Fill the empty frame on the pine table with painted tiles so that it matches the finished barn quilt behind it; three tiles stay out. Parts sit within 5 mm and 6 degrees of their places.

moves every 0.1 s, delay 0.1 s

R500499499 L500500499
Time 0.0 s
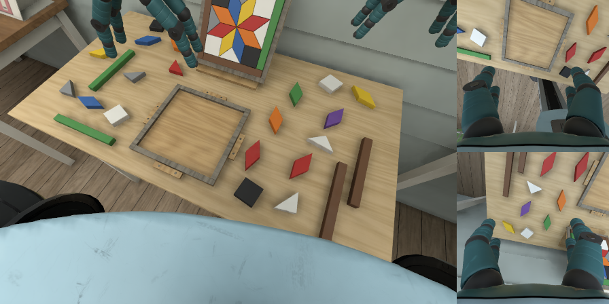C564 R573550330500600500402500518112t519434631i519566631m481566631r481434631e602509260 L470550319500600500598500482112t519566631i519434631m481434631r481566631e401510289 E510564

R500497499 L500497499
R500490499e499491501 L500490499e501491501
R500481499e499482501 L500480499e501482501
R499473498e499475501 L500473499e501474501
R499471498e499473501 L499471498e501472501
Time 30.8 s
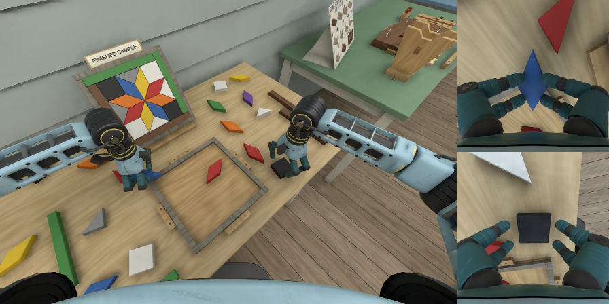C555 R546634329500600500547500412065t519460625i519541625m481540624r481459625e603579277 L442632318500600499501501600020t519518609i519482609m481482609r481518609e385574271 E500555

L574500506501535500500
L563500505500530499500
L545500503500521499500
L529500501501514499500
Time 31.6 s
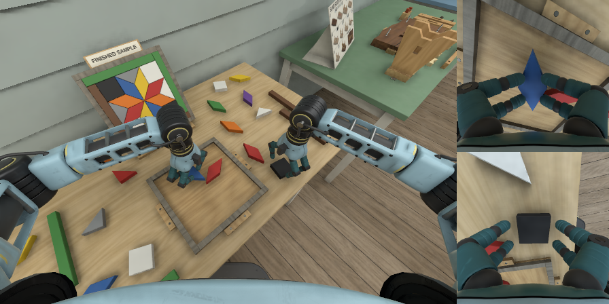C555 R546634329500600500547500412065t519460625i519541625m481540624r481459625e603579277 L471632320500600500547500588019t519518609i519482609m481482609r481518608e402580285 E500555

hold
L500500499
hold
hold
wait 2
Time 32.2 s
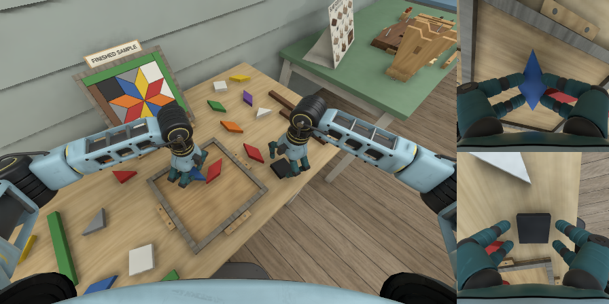C555 R546634329500600500547500412065t519460625i519541625m481540624r481459625e603579277 L471632320500600500547500588020t519518609i519482609m481482609r481518608e402580285 E500555

R499499499 L499500499
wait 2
R499500499 L499501499
R498500498 L498502497
R498501497501501499500 L498504496
R498503497 L499505496
R499505497 L499505498
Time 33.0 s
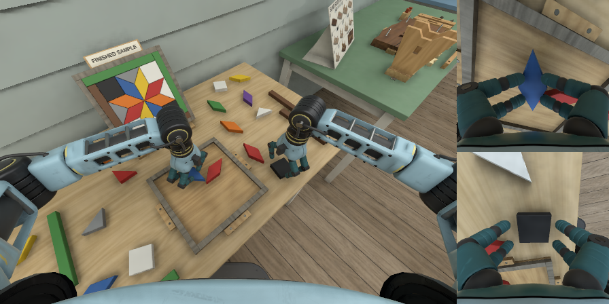C555 R545634328500600500547500412065t519460625i519541625m481540624r481459625e602579277 L470633319500600500547500588020t519518609i519482609m481481609r481518608e402581284 E500555

R500506498500500500500 L500505499
R500506499 L500505499
R500507499 L500505499
R500507499 L500506499
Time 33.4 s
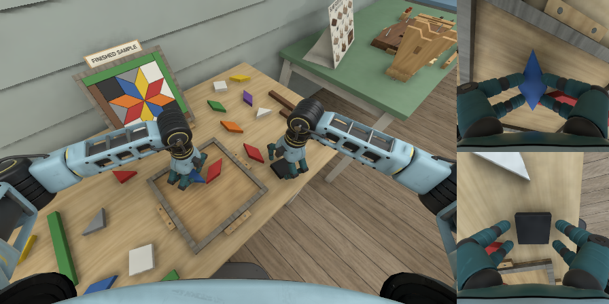C555 R545636328500600500547500412065t519460625i519541625m481540624r481459625e602580277 L470635319500600500547500588020t519518609i519482609m481481609r481518608e402581284 E500555

R500506499 L500506499t500496497r500494497
R500506499 L500507499
R499505499 L500507499
R499505499 L500507499
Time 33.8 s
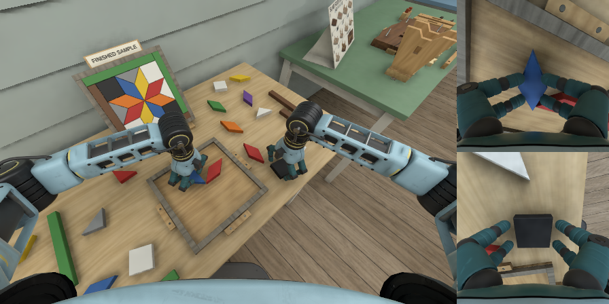C555 R545638328500600500547500412065t519460625i519541625m481540624r481459625e602580277 L470637319500600500547500588020t519518609i519482609m481481609r481518608e402582284 E500555

R500505499 L499506499
R500503499 L499504499
hold
hold
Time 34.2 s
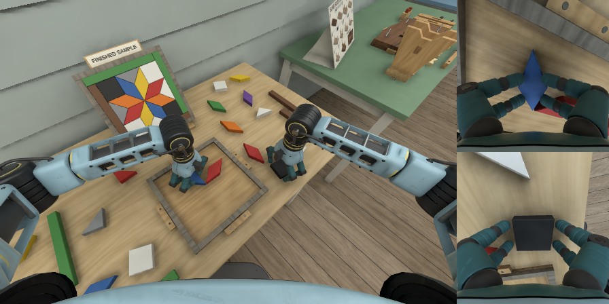C555 R545640328500600500547500412065t519460625i519541625m481540624r481459625e602581277 L470639319500600500547500588020t519518609i519482608m481481609r481519609e402583284 E500555

hold
R500501499t500506493i500494493m500494493r500506493 Lt500497498i500503498m500504498r500496498
R500502499500499500500 L500501499500500501500t500499500i500501500m500501500r500499500
Rt500506493i500494493m500494493r500506493 L500499499t500502500i500498500m500498500r500502500
R500501500t500500498i500499498r500506494 L500497499t500504500i500496500m500496500r500504500
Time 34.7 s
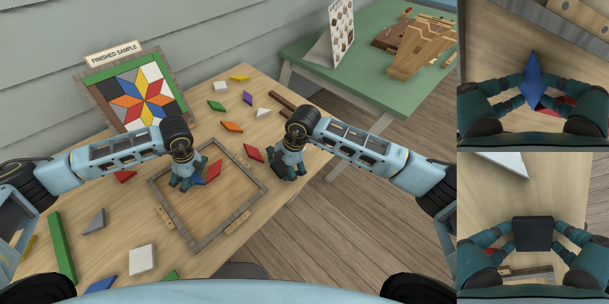C555 R545640328500600500547500412055t519465619i519536620m481536619r481464619e602581277 L470639319500600500547500588020t519518609i519482608m481481609r481519609e402583284 E500555

Rt500501501i500497501m500497501r500503501 L500493499t500508501i500493501m500493501r500507501
R500499499t500504500i500492500m500493500r500506501 L498488499500499500500t500507502i500494502m500494502r500506502
R500496499t500508499i500487498m500488498r500510499 L491485499500494500500i500495502
R500492499r500512498 L482483500500488500500
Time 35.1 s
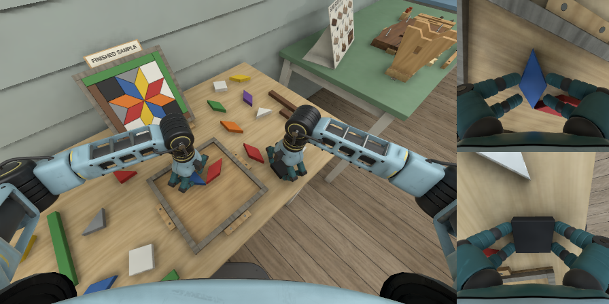C555 R545640328500600500548500412053t519465618i519535619m481535619r481465619e602581277 L470637319500600500547500589034t519526610i519476610m481475610r481525610e402582284 E500555

R500487499 L466483501500478500500
R498482498 L451485502500468500500
R492480495500499500500 L434489502500457500500
R483480491500498500500 L422494502500449500500
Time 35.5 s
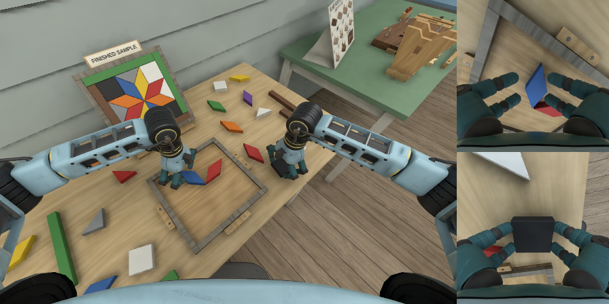C555 R545636328500600500548500412052t519466618i519535619m481534619r481466619e602579277 L459632320500600500523500597036t519526611i519474610m481474611r481526611e392578277 E500555

R469484485500495500500 L415497502500444500500
R455490479500493500500 L412499503500442501500
R441496472500491500500 L411499503500441501500
R432500467499489500500 L411499503500441501500
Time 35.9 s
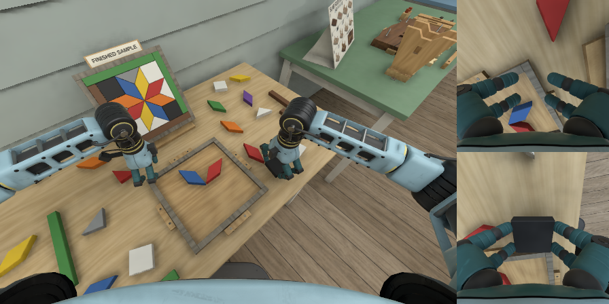C555 R535632324500600501552500415052t519466618i519534619m481534619r481466619e597581282 L432631322500600500462500592036t519526611i519474610m481474611r481526611e380570263 E500555

R433501467499490500500 L410499503500441501500
R440502470500491500500 L411499503500441501500
R456502478500493500500 L411498503500441501500
R471501485500495501500 L412497503500441501500
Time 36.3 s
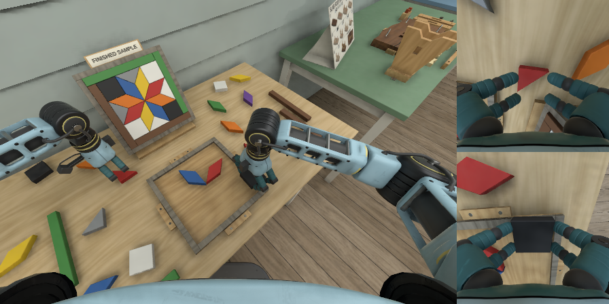C555 R514632314501600500561500421052t519466618i519534619m481534619r481466619e584585288 L404631324500600499413501549036t519526611i519474610m481474611r481526611e375563253 E500555

R485501491 L412498503501441501500
L413498503501441501500
L415499503501443501500
R500500499 L419499502500446501500
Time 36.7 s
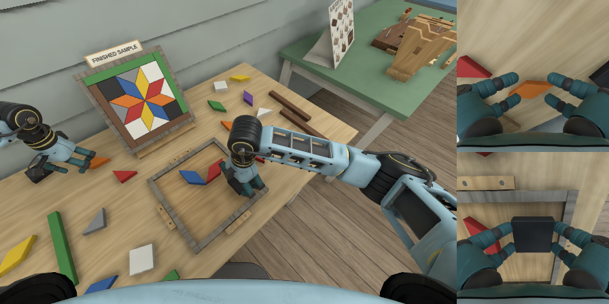C555 R508633312500600500564500423052t519466618i519534619m481534619r481466619e581586289 L375631326501600500401501485036t519526611i519474610m481474611r481526611e374560251 E500555

L426501502500451501500
L435502502500456502500e508510521
R501500499 L448505501500464502500e509510522
L461505501500472502500e509508522
